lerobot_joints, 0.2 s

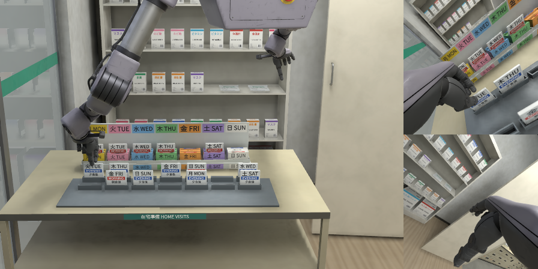R joints 65 13 7 124 25 -123, 768 -443 308, 25 -39 -89, 82 -40 41, 96, tips 15 -12 123, 26 105 124, 5 106 125, -16 106 122, -40 102 103. L joints -11 31 79 65 -30 -45, 393 444 88, 14 -4 -99, -95 28 -15, 9, tips 15 -35 124, 21 -58 126, 5 -59 125, -11 -40 66, -27 -38 59. Torso joints 805. Base. Camera -1300 515 700, 92 -26 -30, -27 -96 0
{"right_j1.pos": 65.2, "right_j2.pos": 13.0, "right_j3.pos": 7.0, "right_j4.pos": 124.0, "right_j5.pos": 25.2, "right_j6.pos": -122.8, "right_grip.pos": 100, "right_thumb_x.pos": 15.0, "right_thumb_y.pos": -12.1, "right_thumb_z.pos": 123.1, "right_index_x.pos": 25.9, "right_index_y.pos": 105.4, "right_index_z.pos": 124.4, "right_middle_x.pos": 5.0, "right_middle_y.pos": 106.3, "right_middle_z.pos": 125.3, "right_ring_x.pos": -16.1, "right_ring_y.pos": 106.2, "right_ring_z.pos": 121.7, "right_little_x.pos": -39.7, "right_little_y.pos": 102.0, "right_little_z.pos": 103.2, "left_j1.pos": -11.3, "left_j2.pos": 30.8, "left_j3.pos": 78.8, "left_j4.pos": 65.4, "left_j5.pos": -30.2, "left_j6.pos": -45.2, "left_grip.pos": 9, "left_thumb_x.pos": 14.6, "left_thumb_y.pos": -35.0, "left_thumb_z.pos": 124.4, "left_index_x.pos": 21.4, "left_index_y.pos": -58.5, "left_index_z.pos": 125.6, "left_middle_x.pos": 5.0, "left_middle_y.pos": -58.9, "left_middle_z.pos": 125.3, "left_ring_x.pos": -11.3, "left_ring_y.pos": -40.3, "left_ring_z.pos": 66.0, "left_little_x.pos": -27.1, "left_little_y.pos": -37.8, "left_little_z.pos": 59.4, "t1.pos": 805.0, "forward.pos": 0.0, "left.pos": 0.0, "turn_left.pos": 0.0}

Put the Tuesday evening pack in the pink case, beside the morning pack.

{"right_j1.pos": 65.2, "right_j2.pos": 13.0, "right_j3.pos": 6.9, "right_j4.pos": 123.9, "right_j5.pos": 25.2, "right_j6.pos": -122.8, "right_grip.pos": 100, "right_thumb_x.pos": 15.0, "right_thumb_y.pos": -12.0, "right_thumb_z.pos": 123.1, "right_index_x.pos": 25.9, "right_index_y.pos": 105.4, "right_index_z.pos": 124.4, "right_middle_x.pos": 5.0, "right_middle_y.pos": 106.3, "right_middle_z.pos": 125.3, "right_ring_x.pos": -16.1, "right_ring_y.pos": 106.2, "right_ring_z.pos": 121.8, "right_little_x.pos": -39.7, "right_little_y.pos": 102.0, "right_little_z.pos": 103.2, "left_j1.pos": -9.8, "left_j2.pos": 29.9, "left_j3.pos": 75.6, "left_j4.pos": 67.7, "left_j5.pos": -30.0, "left_j6.pos": -49.1, "left_grip.pos": 0, "left_thumb_x.pos": 14.6, "left_thumb_y.pos": -38.9, "left_thumb_z.pos": 124.4, "left_index_x.pos": 20.4, "left_index_y.pos": -52.5, "left_index_z.pos": 125.7, "left_middle_x.pos": 5.0, "left_middle_y.pos": -53.9, "left_middle_z.pos": 125.3, "left_ring_x.pos": -11.4, "left_ring_y.pos": -40.3, "left_ring_z.pos": 66.1, "left_little_x.pos": -27.3, "left_little_y.pos": -37.3, "left_little_z.pos": 58.6, "t1.pos": 805.0, "forward.pos": 0.0, "left.pos": -0.1, "turn_left.pos": 0.0}
